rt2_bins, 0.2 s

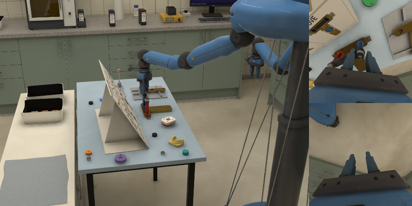R 600 -308 106, 0 0 -100, 94 34 0, 33. L 652 467 112, 0 0 -100, 61 -80 0, 34. Base. Camera -1386 1327 1065, 82 -38 -42, -41 -91 0

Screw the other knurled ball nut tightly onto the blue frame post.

0 128 128 128 128 128 128 166 128 128 127 128 128 186 163 128 128 128
